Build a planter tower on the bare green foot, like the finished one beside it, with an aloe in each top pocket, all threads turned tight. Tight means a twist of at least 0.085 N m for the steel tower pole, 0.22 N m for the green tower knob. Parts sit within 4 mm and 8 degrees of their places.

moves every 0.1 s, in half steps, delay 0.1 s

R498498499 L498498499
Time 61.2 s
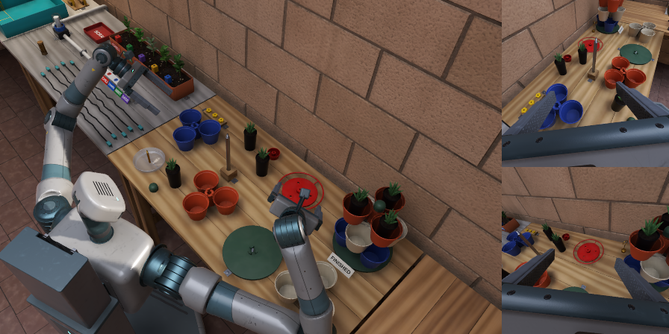C549 R541752436520557580586529459128e548784340 L422759551574563478479490403128e318778541

R498496499 L498496499
R498490499e500492500 L498490499e500492500
R497482498e500484500 L497482498e500486500
R497472498e500474500 L497474498e500476500
R497464498e500466500 L497466498e502468501
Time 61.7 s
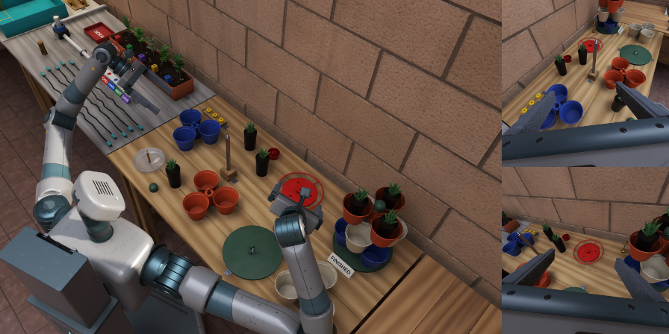C549 R541750436520557580586529459128e548782340 L422757551574563478479490403128e318775541

R498454499e500456500 L498456499e500458500
R498448499e500448500 L498448499e502450501
R498442499e500442500 L498442499e502444501
R497434498e498434499 L498434499e504440500
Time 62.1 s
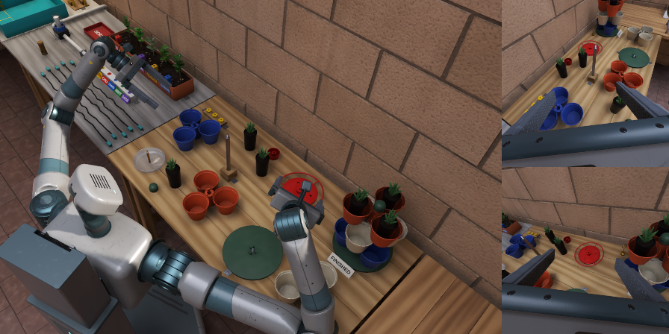C549 R541742436519557580586529459128e548773340 L422749551574563478479490403128e318766541

R497432498e498432499 L497432498e506440501
R497434498e498436499 L497436498e506442501
R497442501e500442500 L497442498e502446501
R497442501e500444500 L497442501e502444501
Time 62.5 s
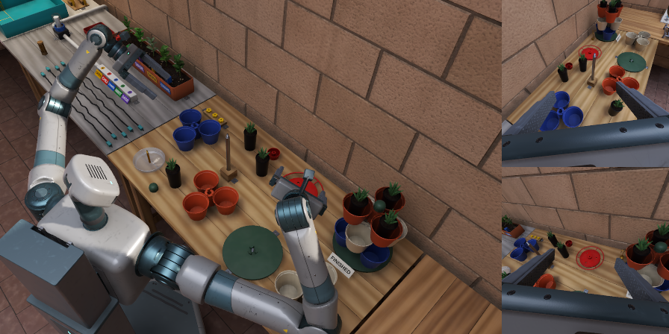C549 R541731436519557580586529459128e548761339 L422738551574563478479489403128e319756541

R498444499e500444500 L497444501e502446501
R497442498e500444500 L498442499e502446501
R497444498e500446500 L497444498e502446501
R497442498e500444500 L497444498e500446500
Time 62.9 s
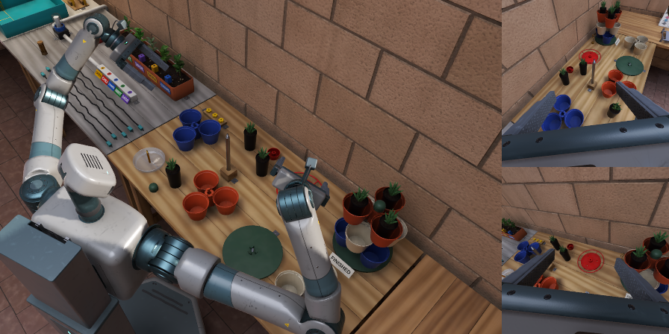C549 R541721436519557580586529459128e548751339 L422728551574563478479489403128e319746541

R497442498e500444500 L497444498e502446501
R497442498e500444500 L497442498e502446501
R497446498e500446500 L498446499e502448501
R498446499e500446500 L498446499e500448500
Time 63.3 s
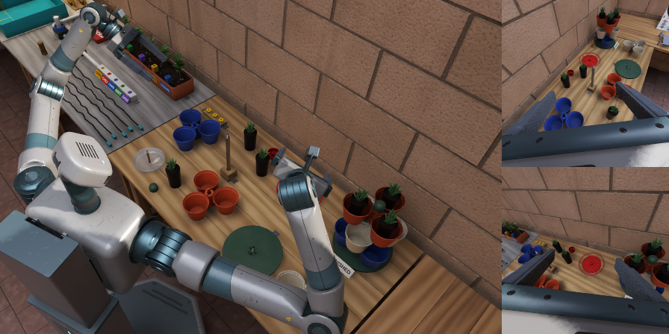C549 R541711436519557580586529459128e548741339 L422718551574563478479490403128e319736541

R498444499e500446500 L498446499e500446500
R497442501e500444500 L497442498e502446501
R497442498e500444500 L497442498e502446501
R497440498e500442500 L497440498e504446500
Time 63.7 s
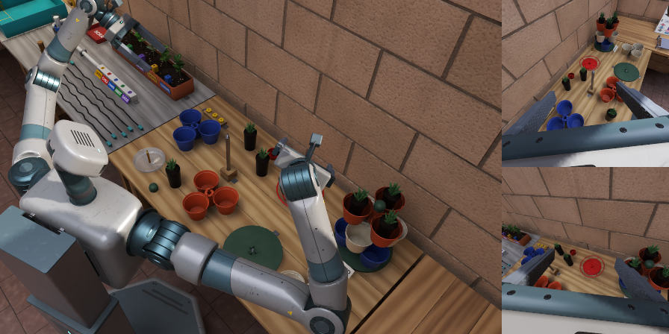C549 R541701436519557580586529459128e548732339 L422708551574563478479490403128e319726541

R497448498e500450500 L497450498e502452501
R497448498e500448500 L498448499e502450501
R496446500e500448500 L498446499e502448501
R497442498e500444500 L496442500e502446501
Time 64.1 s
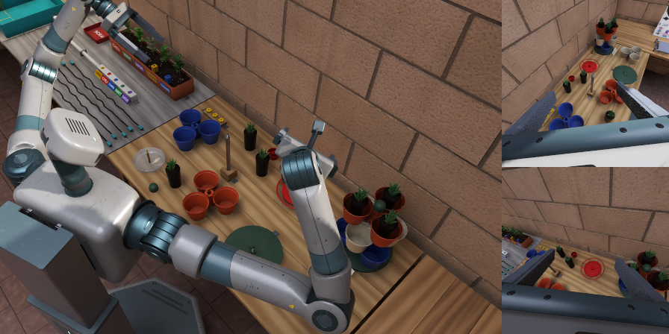C549 R541691436519557580586529459128e548722339 L422699551574563478479490403128e319716541

R497444498e500446500 L497444498e502448501
R498444499e500446500 L497446498e500448500
R498444499e500444500 L497444498e502446501
R498444499e500446500 L497444498e502446501
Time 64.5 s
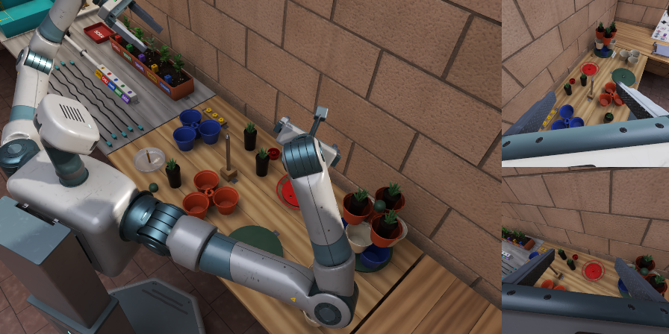C549 R541682436519557580586529459128e548712339 L422689551574563478479490403128e319707541

R497446498e502448501 L498446499e502448501
R496452500e501454503 L498452499e500452500
R496458500e501460503 L496460500e497458501
R497468498e502470501 L496468500e500470500
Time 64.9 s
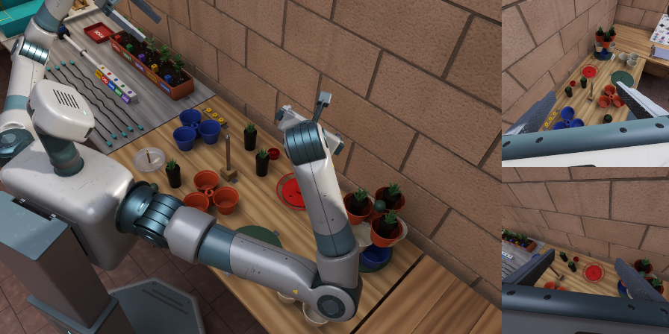C549 R541673436520557580586529459128e548704340 L422680551574563478479490403128e318698541

R497476498e500478500 L497476498e500478500
hold
hold
hold
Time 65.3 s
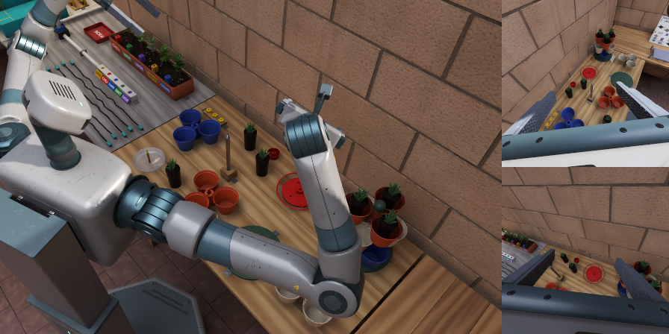C549 R541669436520557580586529459128e548702340 L422677551574563478479490403128e318695541

hold
B498499495
B493497484
L498496496 B487495469
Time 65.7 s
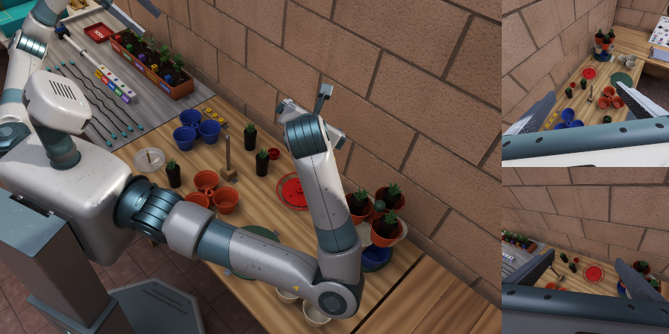C549 R541669432521557579585529457128e547701335 L425677550574563476478489403128e321695541

B481492456
B476490444
B472489436
R500498496 B470489430
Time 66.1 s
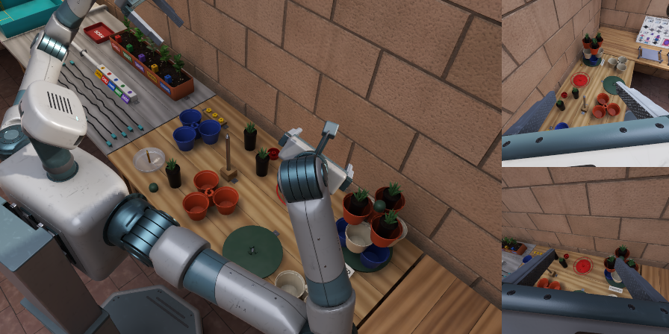C549 R544669396534557575577529444128e534701300 L448676531569563464462490408128e344695540

B469489427
B469489427
B471489432
B474490439
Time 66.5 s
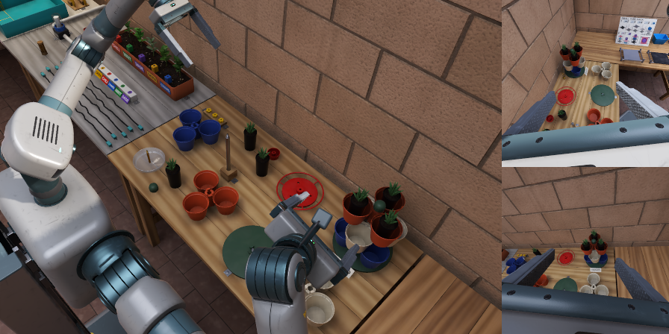C549 R540669354547557568565529430128e515701267 L471676504561563452445490417128e367695534

B478492448
B483494459
B489496474
B496498489
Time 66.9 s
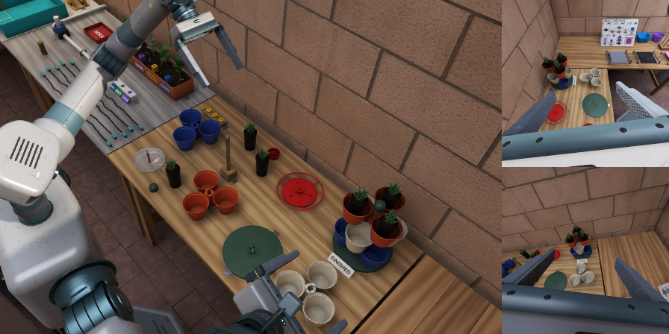C549 R530669322557556560554529421128e489701235 L485676481553563444434490426128e391695525

hold
hold
hold
hold
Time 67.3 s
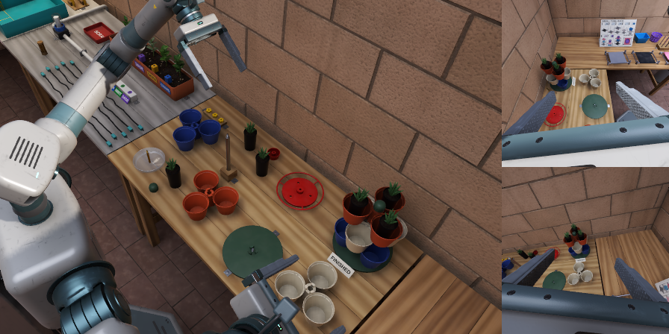C549 R531669322557557559554529421128e489701235 L486677482553563443433489426128e391695525

hold
hold
hold
hold
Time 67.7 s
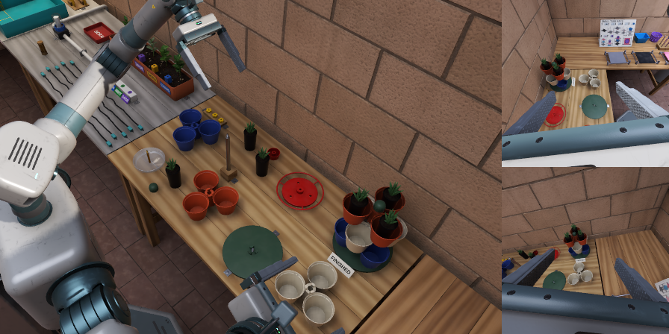C549 R530669321557556560554529421128e489701235 L486676481553563443433490426128e391695525

E506501
E528503
E560506
E593510
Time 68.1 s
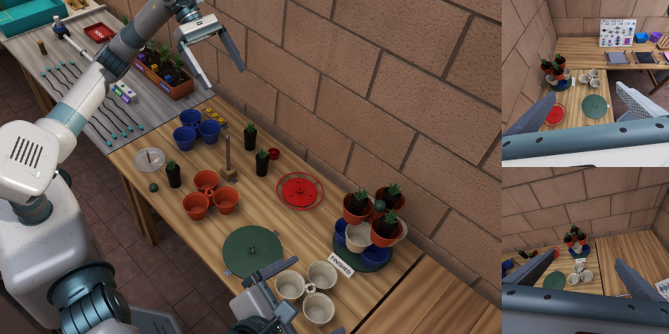C549 R531669322557557559554529421128e489701235 L486676481553563443433490426128e391695525

E617513
E626514
E619513
L496498500 E596510
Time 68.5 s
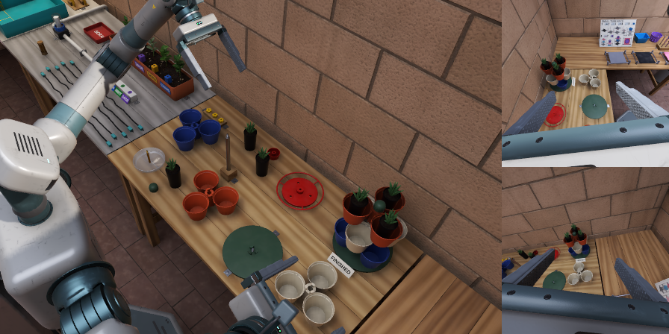C549 R531669322557557559554529421128e489701235 L486676481553563443433490426128e391695525

E561507
hold
hold
hold
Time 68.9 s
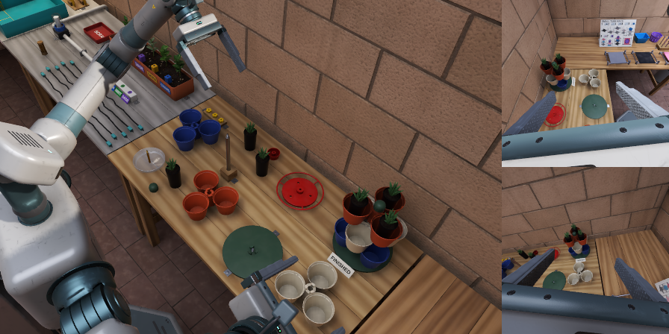C549 R531669322557557559554529421128e489701235 L486676481553563443433490426128e391695525

hold
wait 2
L496530514507494505492
L496566530513488512481
L497600545519482518500
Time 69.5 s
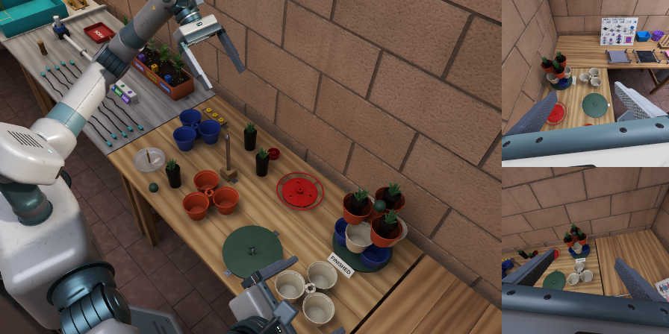C549 R531669322557557559554529421128e489701235 L486679482553565446435490425110e391695525

L498616552521480524489
L496622556522478526500
L495622555521478527490
L495622555521478527500
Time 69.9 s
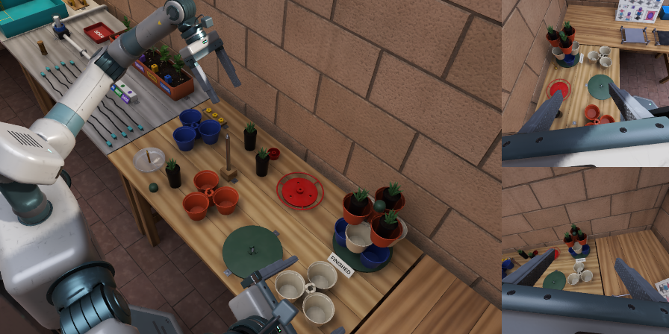C549 R531669322557557559554529421128e489701235 L486703492547580463448492415088e386700526

L493622556521478527491
L493622556519478528500
L493622556518478530495
L493620556518478530500
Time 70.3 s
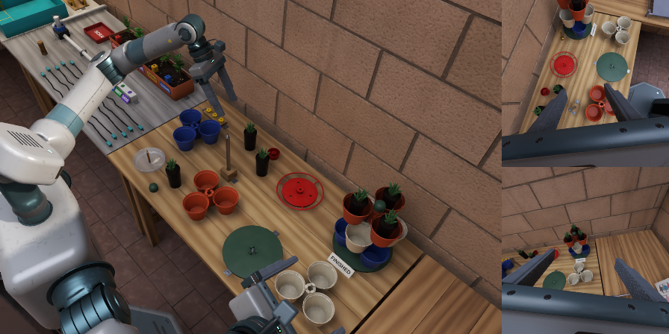C549 R531669322557557559554529421128e489701235 L485725502536591479461494408074e386704526

L492618555518478530497
L491618553516478531500
L492618552515478532500
L491618550513478531500
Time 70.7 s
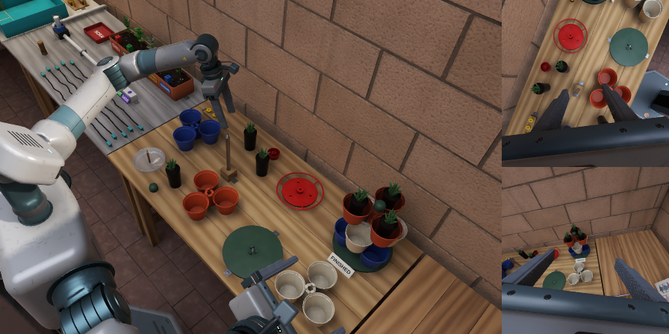C549 R531669322557557559554529421128e489701235 L484747512519598491475496403071e391709525

L491614550513478531500
L490600543511480528500
L490578535508484522500
L494548521
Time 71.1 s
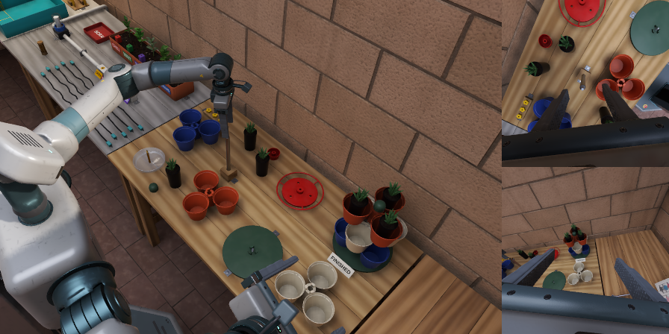C549 R531669322557557559554529421128e489701235 L483766520502600499488499401071e397713522

L495520510502496506500
hold
hold
hold
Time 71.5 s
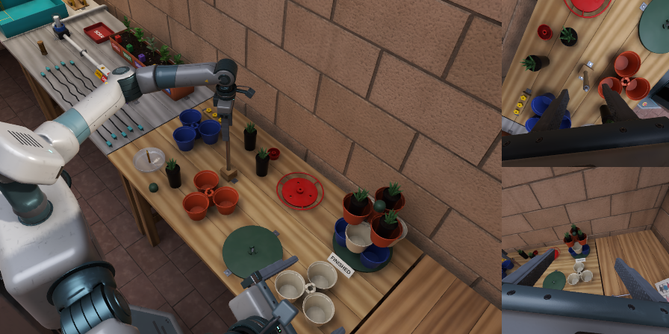C549 R531669322557557559554529421128e489701235 L483768521500600500489500401071e399714522

L498498501
hold
L497514500500500500497
L496544498
L495576497502500499491
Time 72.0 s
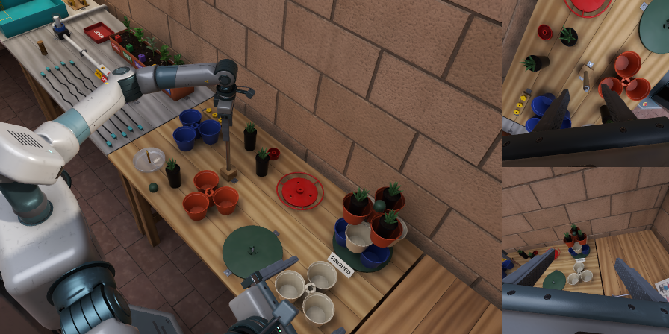C549 R531669322557557559554529421128e489701235 L483771521499600500489500401068e399716521

L495592497
L496588498500500497497
L497574500
L497550500
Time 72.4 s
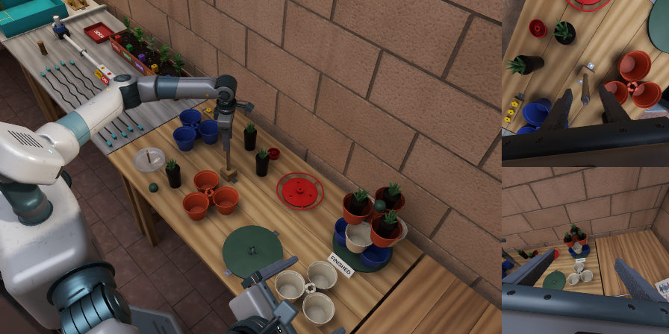C549 R531669322557557559554529421128e489701235 L482785521500600500489500401056e397722521

L499526498
L497508500500500500500
hold
L497498500500500500460
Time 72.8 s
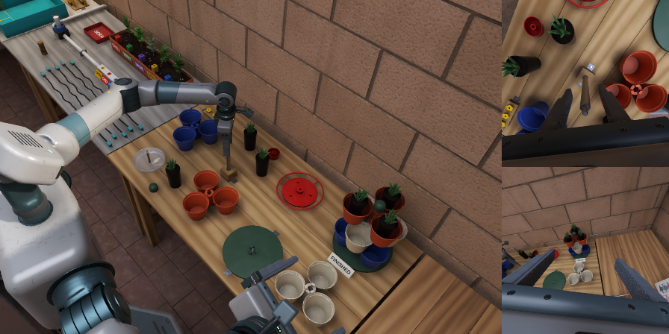C549 R531669322557557559554529421128e489701235 L482790521500600500489500401056e397725520

L497498500500500500460
L497498500500500500460
L497498500500500500474
hold
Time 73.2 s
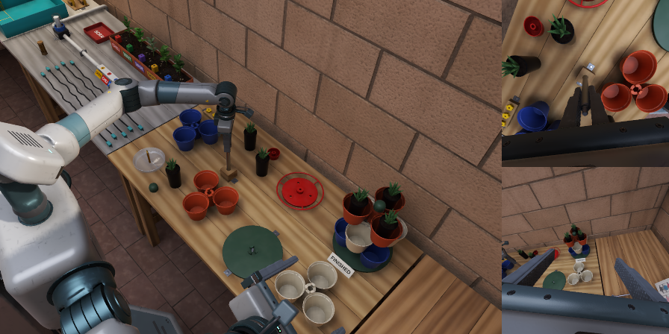C549 R531669322557557559554529421128e489701235 L482790521500600500489500401015e397725520

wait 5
L496496501
hold
hold
L497496500
hold
hold
L497462500
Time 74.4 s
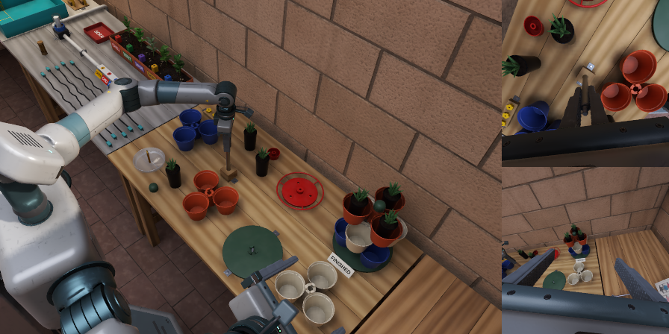C549 R531669322557557559554529421128e489701235 L482790521500600500489500401015e397725520

L497426500
L497390497500498500500
L498376491500496500500
L499370480500486500500
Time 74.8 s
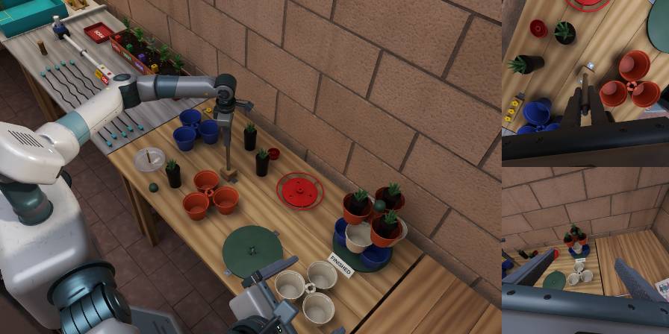C549 R531669322557557559554529421128e489701235 L482777520500600500490500400015e397717522

L501378462500478500500e517426501
L509402431500470500500e527430495
L520430404500466500500e538434488
L525456383500464500500e548454482
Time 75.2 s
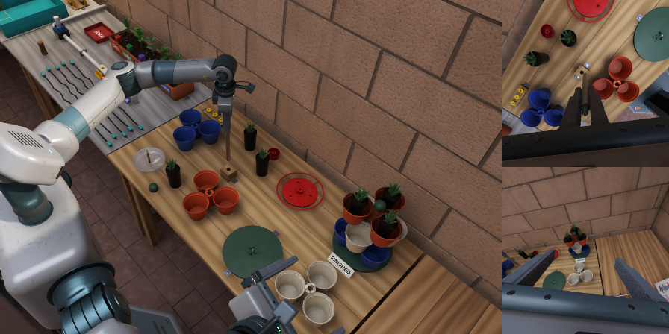C549 R531669322557557559554529421128e489701235 L484757512500600501504501400015e401705521

L530474376500462500500e554470474
L533482373497464500500e563486469
L533490373497466500500e571494462
L533492373499466498500e572498458
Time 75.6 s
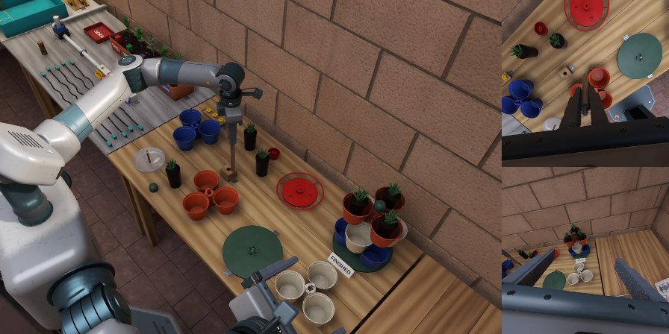C549 R531669322557557559554529421128e489701235 L490752490500600501527501404015e412701516

L532498372499466498500e576498453
L532502372499466498500
L532508375499464498500
L531522377500462500500
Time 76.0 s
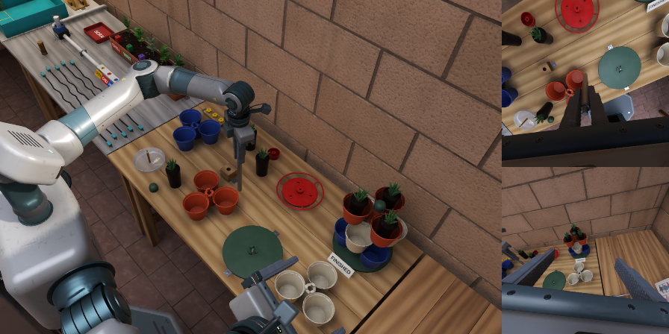C549 R531669322557557559554529421128e489701235 L495752470500600500544500410015e422701510

L531534380500462500500
L531550386500460500500
L530564394499460498500
L526582408499458498500
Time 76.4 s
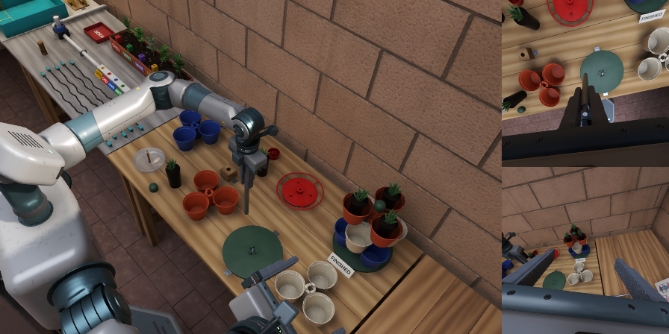C549 R531669322557557559554529421128e489701235 L502758448500600501564501423015e435703499

L521594426499460498500
L515592447499466498500
L508580467499476498500
L504548483499486498500
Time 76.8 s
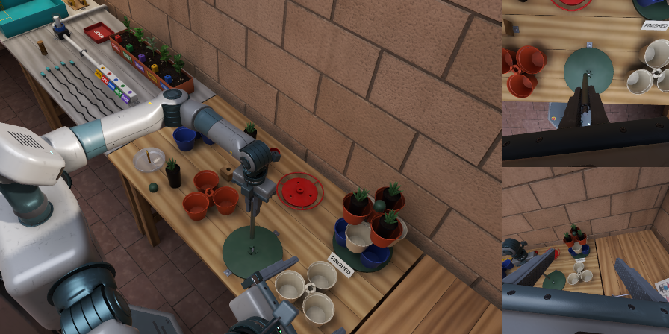C549 R531669322557557559554529421128e489701235 L507776433500600500582500443015e443715489

L499522493
hold
hold
hold
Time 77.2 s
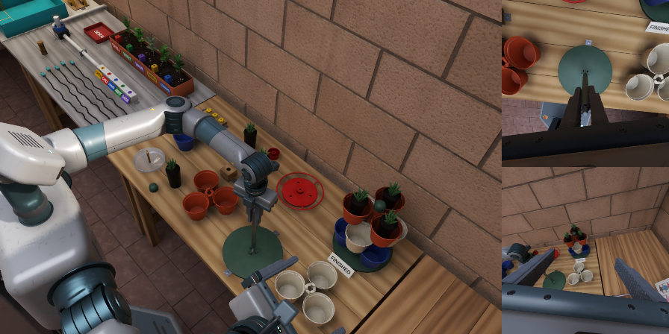C549 R531669322557557559554529421128e489701235 L507781431500600500584500446015e444717488

L496502501
L496510501
L496514501
L497516500
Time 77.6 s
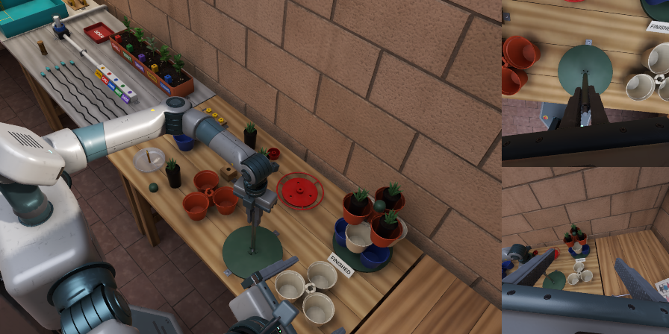C549 R531669322557557559554529421128e489701235 L507783431500600500584500446015e443718488

L497516500
L497516500
L497516500
L498514501
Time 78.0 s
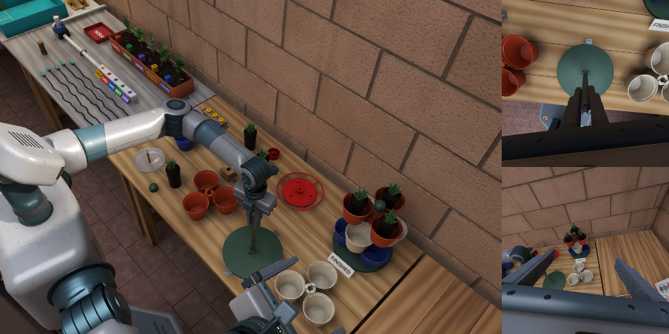C549 R531669322557557559554529421128e489701235 L507786431500600500584500446015e443720488

hold
L497502500
L497500503
hold
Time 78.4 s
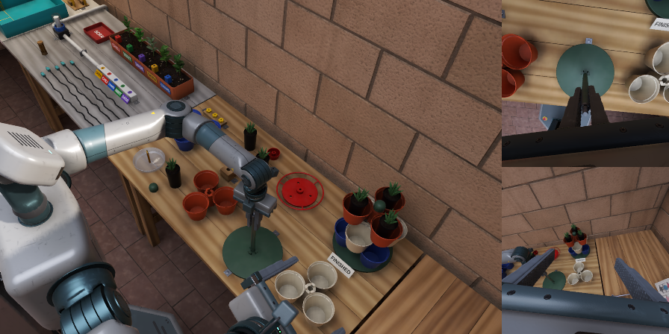C549 R531669321557557559554529421128e489701235 L507787431500600500584500446015e443721488

hold
L498500501500544500500
L498500501500586500500
L500500500502618499500
L499500498500626500500
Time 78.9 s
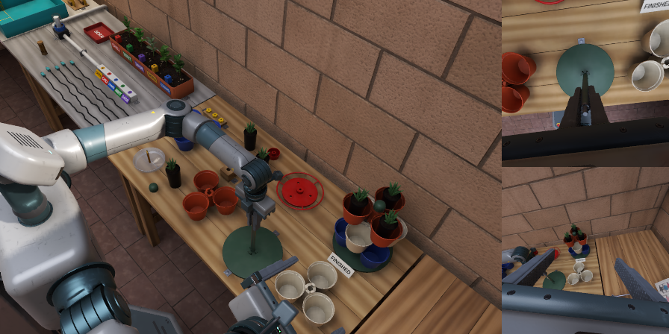C549 R530669322557557559554529421128e489701235 L507787431500600500555500417015e443719488

L499500498500628500500
L500500497500628500500
L499500496500628500500
L499500496500628500500
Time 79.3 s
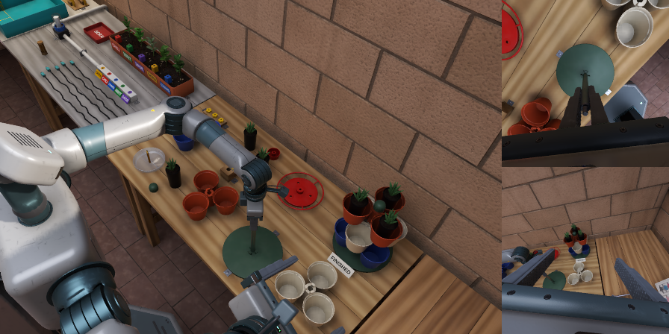C549 R531669322557557559554529421128e489701235 L507787431500600500480500402015e444717488

L498500494500628500500
L498500494500628500500
L496500493500628500500
L496500493500628500500
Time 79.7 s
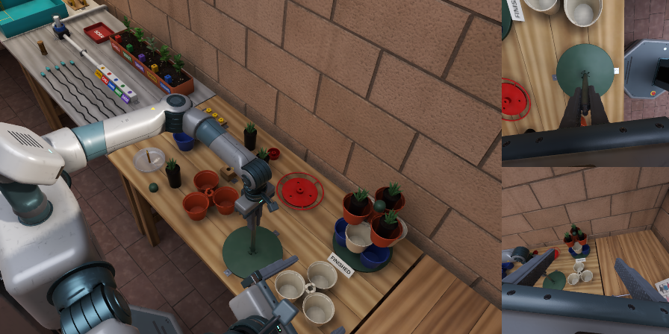C549 R531669322557557559554529421128e489701235 L507787431500600500417500445015e444715488

L495500491500628500500
L493500492500628500500
L493500492500628500500
L491500492500628500500
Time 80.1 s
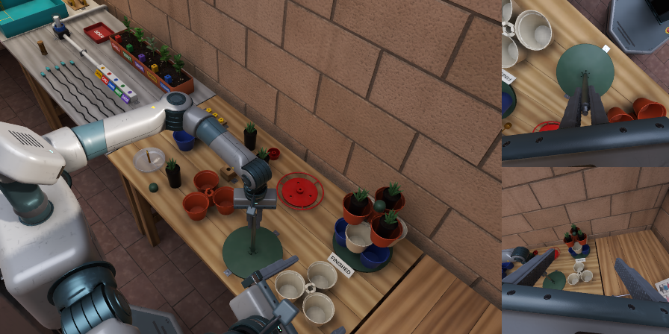C549 R531669322557557559554529421128e489701235 L507787431500600500402500520015e444713488

L491500492500628500500
L491500492500628500500
L489500494500630500500
L490500495500630500500
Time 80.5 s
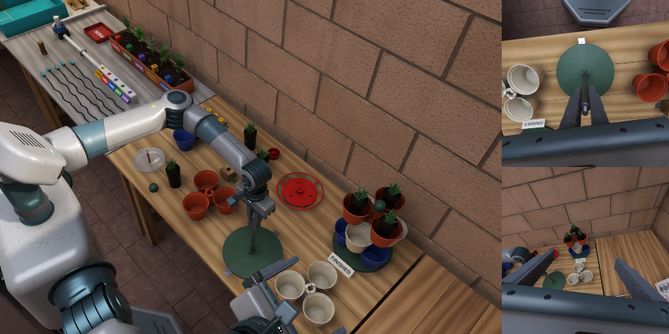C549 R531669322557557559554529421128e489701235 L507787431500600500445500583015e444711489

L489500496500628500500
L489500496500628500500
L490500498500628500500
L489500499500622500500
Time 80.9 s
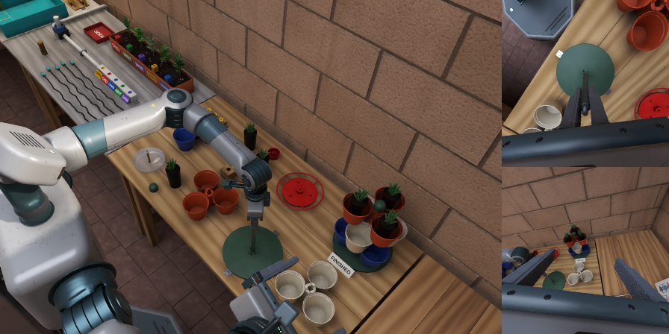C549 R531669321557557559554529421128e489701235 L508787431501600500511500599015e444710489

L489500499500584500500
L489500499501542502500
hold
hold
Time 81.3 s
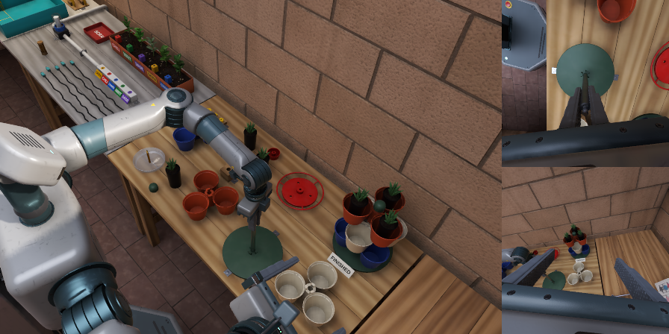C549 R531669322557557559554529421128e489701235 L507787431500600500555500584015e444710489

hold
L490502501500454500512
L490502501500408500500
L492500499500376500500
